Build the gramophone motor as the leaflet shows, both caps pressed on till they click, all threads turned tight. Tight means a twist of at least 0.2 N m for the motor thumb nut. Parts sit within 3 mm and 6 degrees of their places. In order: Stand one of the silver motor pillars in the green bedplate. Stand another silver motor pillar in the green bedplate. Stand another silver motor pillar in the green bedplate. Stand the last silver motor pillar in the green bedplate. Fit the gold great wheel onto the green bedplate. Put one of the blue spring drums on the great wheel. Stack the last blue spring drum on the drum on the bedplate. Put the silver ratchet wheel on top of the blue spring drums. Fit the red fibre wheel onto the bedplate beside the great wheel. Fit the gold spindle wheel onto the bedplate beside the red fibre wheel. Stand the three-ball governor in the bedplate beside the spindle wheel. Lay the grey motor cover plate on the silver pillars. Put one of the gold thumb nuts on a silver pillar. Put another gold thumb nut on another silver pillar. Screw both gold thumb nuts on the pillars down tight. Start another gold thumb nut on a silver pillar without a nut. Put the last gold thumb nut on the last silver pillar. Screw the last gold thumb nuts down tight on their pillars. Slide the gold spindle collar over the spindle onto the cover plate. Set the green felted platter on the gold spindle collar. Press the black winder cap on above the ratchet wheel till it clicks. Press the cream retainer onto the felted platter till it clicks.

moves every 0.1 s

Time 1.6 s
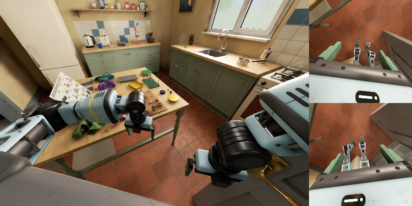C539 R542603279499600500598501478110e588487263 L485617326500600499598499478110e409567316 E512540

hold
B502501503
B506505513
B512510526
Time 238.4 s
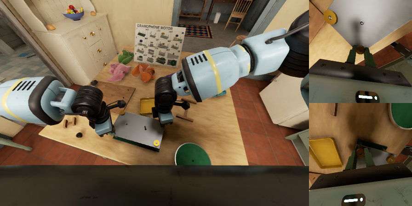C551 R509613311499600500521500402023e576519301 L453614301500600500536500407023e379543284 E500552

hold
R501499501500499499510 L500501500500500500510
hold
hold
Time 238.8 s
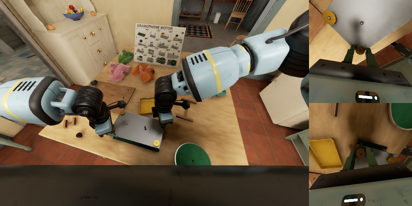C551 R509613311500600499521500402033e576519301 L453615301500600500536500407033e379543284 E500552

hold
R500501499501497500500 L500500500500496500500
R500501499500479500500 L500500500500478500500
R500500500499459500500 L500500500500458500500e500501500
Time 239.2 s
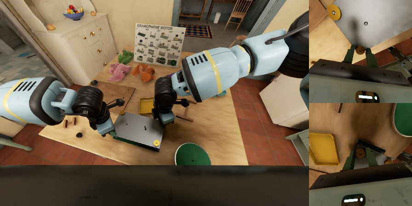C551 R510613311500600500534500406033e576520301 L453615301500600500549500413033e379544284 E500552

R500500500499450500500 L500500500500449500500
R500500500500449500500e503506501 L500499500501448500500
R500500500500449500500 L500500500501447499500
R500500500500448500500e501505501 L500500500501447499500
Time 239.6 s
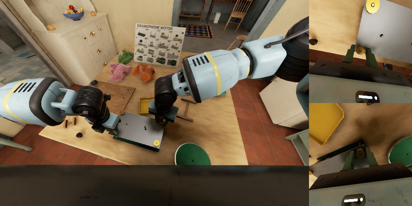C551 R509613311500600500593500464033e578523302 L453614301500600500598500482033e379545284 E500552

R500501500499448500500 L500500500500448499500e501502500
R500500500499449500500 L500500500500448499500
R500499500500449500500 L500499501500447499500
R500502499499449499500e501505501 L500502499500447500500
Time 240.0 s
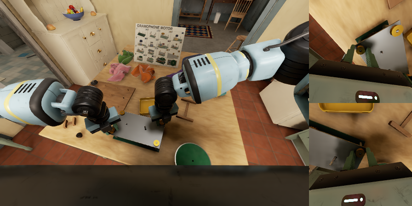C551 R510613311500600500592500540033e579525302 L453615301500600500582500558033e379547284 E500552

R500500500499448500500 L500500500501447500500
R500500500500448500500e501503500 L500500500500448499500e499503499
R500500500500449500500 L500500500500448499500
R499499500500449500500e501501500 L500500500501448500500
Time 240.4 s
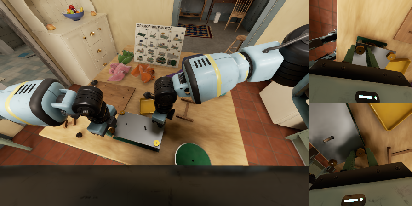C551 R509613311500600500537500593033e579527302 L453614301500600500516500599033e379549283 E500552

R500500500499449500500 L500500500501448500500
R500501500499449499500 L500500500501447499500
R500501500500449500500e501503501 L500501500500447499500e499503499
R500500501500448500500 L500500500500448499500
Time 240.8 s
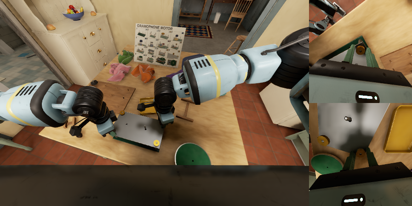C551 R509613311500600500461500592033e580528302 L453615301500600500441500581033e378551283 E500552

R500499500500448500500 L500499500500448500500
R500500500499449500500e501501500 L500500500501447500500
R500500500499449500500 L500501500501447500500
R500500500499448500500 L500500500500447499500e500504499
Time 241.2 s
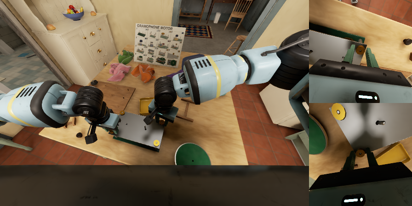C551 R509613311500600500408500538033e580529302 L453615301500600500401500514033e378553283 E500552

R500500500500448500500 L500500500500448499500
R500500500500449500500e500501500 L500500500500448500500e500502500
R500500500500449500500 L500500500500447500500
R500500500499449500500 L500500500501447500500
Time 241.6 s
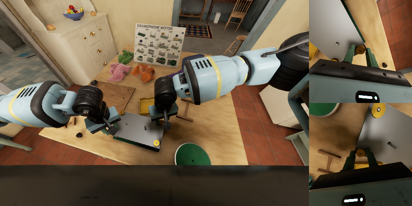C551 R510613311500600500407500463033e581530303 L453614301500600500421500439033e378554282 E500552

R500501500499449500500e501501500 L500500500501448500500
R500500500500452500500 L501500500501451499500
R500500500500470500500 L500500500500469499500
R500500500500489500500
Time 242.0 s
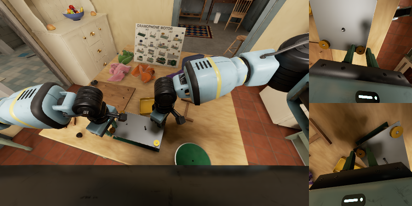C551 R510613311500600500441500419033e581531303 L453615301500600500466500406033e378557282 E500552

hold
R500500500500500500467 L500500500500500500467
hold
hold
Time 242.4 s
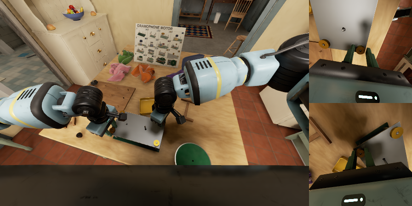C551 R509613311500600500442500419023e581531303 L453615301500600500466500406033e378557281 E500552

hold
hold
hold
R500500500500504500500 L500500500500504500500
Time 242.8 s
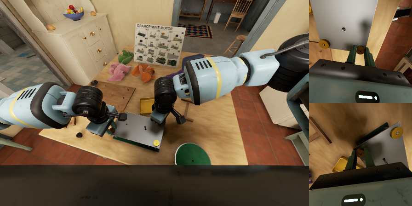C551 R509613311500600500441500419023e581531303 L453615301500600500465500406023e378557281 E500552

R500500500500522500500 L500500500500522501500e500495502
R500500500500541500500 L500500500500542501500
R500500500501550500500e498496500 L500500500500551501500
R500500500501551500500 L500500500500552501500
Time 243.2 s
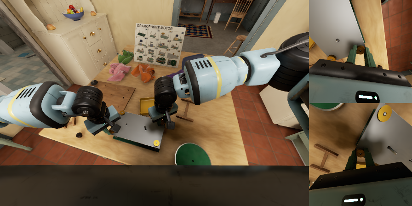C551 R509613311500600500406500467023e581530302 L453614301500600500417500444023e378555282 E500552

R500500500501552500500e498496500 L500500500499553501500e500493502
R500500500501552500500 L500500500499553501500
R500500500501552500500e497498500 L500500500499553501500
R500500500501551500500 L500500500500553501500
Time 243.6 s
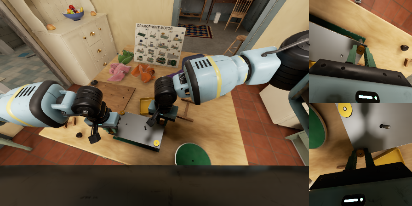C551 R509613311500600500410500544023e581530303 L453614301501600500402501520023e378553282 E500552

R500500500501551500500e498496500 L500500500500553501500e501494502
R500500500501552500500 L500500500500553501500
R500500500501552500500e497496500 L500500500500553501500
R500500500501551500500 L500500500500553502500
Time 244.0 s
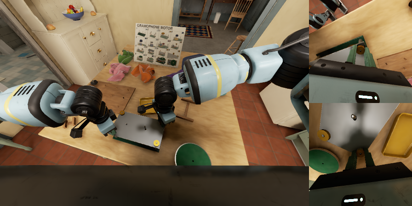C551 R509613310500600500466500594023e580528302 L453614300501600500446501584023e378550282 E500552

R500500500501551500500e498496500 L500500500500552502500e502494503
R500500500501552500500 L500500500500553501500
R500500500501552500500e498494499 L500500500500553501500
R500500500501552500500 L500500500500553501500
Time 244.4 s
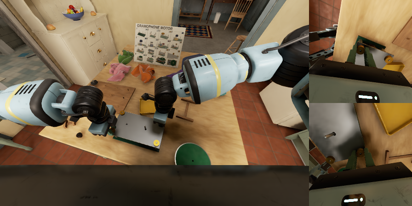C551 R509613311500600499533501594023e580527302 L453615301500600500513500599023e378549283 E500552

R500500500501551499500 L500500500500553501500
R500500500501552499500e497495500 L500500500500553501500e501495502
R500500500501552500500 L500500500500553501500
R500500500501551499500e497495500 L500500500500552501500
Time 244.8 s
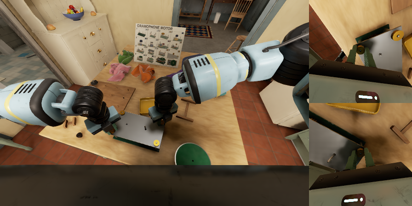C551 R509613311499600499594501535023e579526302 L453615301500600500585500552023e379547283 E500552

R500500500501551499500 L500500500500553501500e501495502
R500500500501552499500 L500500500500553501500
R501500500501552499500e495493499 L500500500500553501500
R501500500501552500500 L500500500500552501500
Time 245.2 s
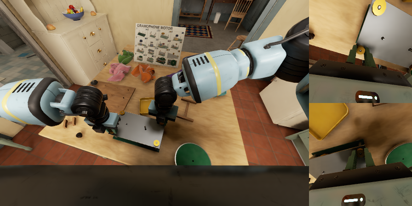C551 R509613311500600500591500459023e578523302 L453614301501600500597499475023e379545284 E500552

R501500500501552499500e496493499 L500500500500553502500e503494503
R501500500501551499500 L500500500500553502500
R501500500501551500500e495494499 L500500500500553502500
R501500500501548500500 L500500500500549501500
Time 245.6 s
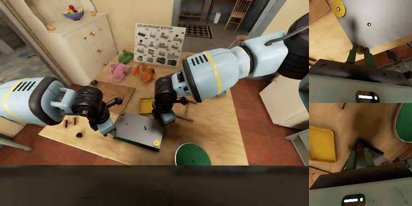C551 R509613311500600499537500407023e577521301 L453614300501600500550499414023e379543284 E500552

R501500500501530499500 L500500500500531501500
R501500500501511499500
hold
hold
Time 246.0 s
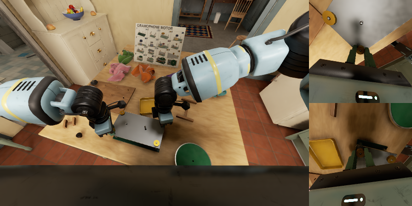C551 R509613311500600500519500402023e576520301 L453614300500600500534500406023e379543284 E500552

R501500500500500500510 L500500500500500501510
hold
hold
hold
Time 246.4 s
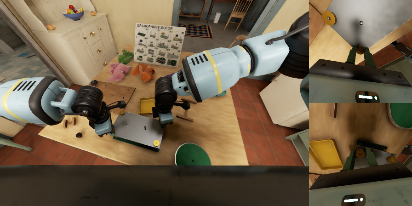C551 R510613311500600499519500402033e576520301 L453614300500600500534500406023e379543284 E500552

hold
hold
R500500501500496500500 L500500500501496500500
R499500500500478500500e499500500 L500500500501478500500e500499500
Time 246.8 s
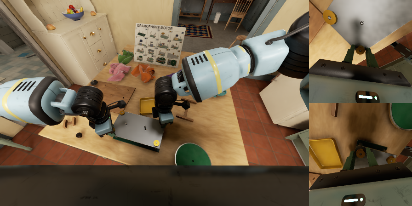C551 R510613311500600500525500403033e576520301 L453614300500600500540500408033e379543284 E500552

R499500500500459500500 L500500500500458499500
R500500500500450500500 L500500500500449499500
R501501500499449500500e503506501 L500501500500448500500e500503500
R500500500499448500500 L500500501500447500500
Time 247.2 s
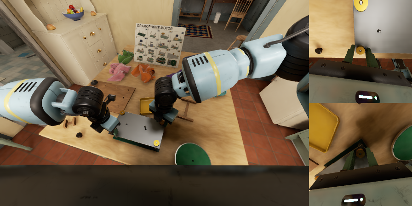C551 R510613311500600500584500446033e577522302 L453615301500600500592500461033e379545284 E500552

R500500500500448500500 L500500500501447499500
R500500500500449500500e502504501 L500501499501447499500e499504499
R500499500499449500500 L500500500500447499500
R500500500499448500500 L500499500500447499500
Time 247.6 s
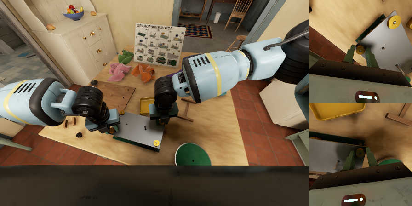C551 R510613311500600500598500521033e578524302 L453614301500600500592500539033e379546284 E500552

R500500501500448500500e502502500 L500500500500447500500
R500501500500449500500 L500500500500448500500
R500500500500449500500 L500500500501448499500
R500501499499448499500e501504501 L500501500501447499500e499503499
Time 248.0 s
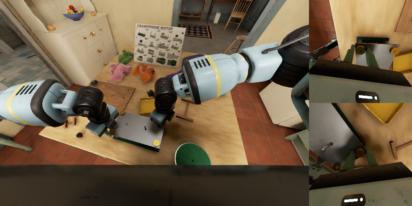C551 R510614311500600500555500583033e580527302 L453615301500600500537500593033e379549283 E500552

R499499500499448500500 L500500500500447499500
R500500500500448500500e502501500 L500500500500447499500
R501500500500448500500 L500500500500447500500
R500500500500449500500 L500500500500447500500
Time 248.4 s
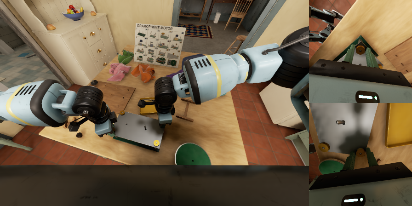C551 R510613311500600500480500598033e580528302 L453615301500600500459500591033e378550283 E500552

R500501500499449500500e500503500 L500500500501448500500e500502500
R500500500499448500500 L500500500501448500500
R500499500500448500500 L501500500500447499500
R500500500500449500500e501501500 L500500500500447499500
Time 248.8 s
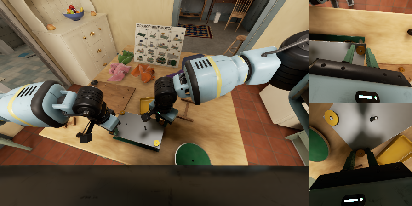C551 R510613311500600500417500556033e581530303 L453615301500600500406500534033e378552283 E500552

R500501500500449500500 L500500500501447500500
R499500500500448500500 L500500500501447500500e500502500
R500500500499448500500 L500500500500447499500
R500500500499449500500e501500500 L500500500500448499500
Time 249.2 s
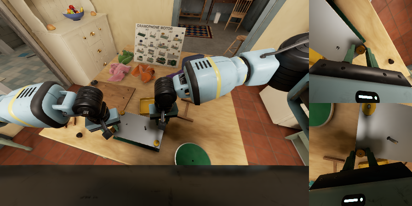C551 R510614311500600499402500481033e581531303 L453615301500600500410500456033e378554282 E500552

R500500500500449500500 L500501500500448500500
R500499500500448500500 L500500500500447500500e502503501
R500500500500452500500 L500499500501450500500
R500500501500470500500 L500500500500469500500
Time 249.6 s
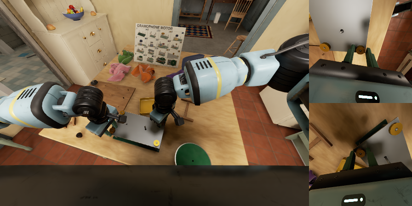C551 R509613311500600500438500421033e581531303 L453615301500600500463500407033e378556282 E500552

R500500500500489500500
L500500500500499500500
R500501500500501500467 L500500500500500500467
hold
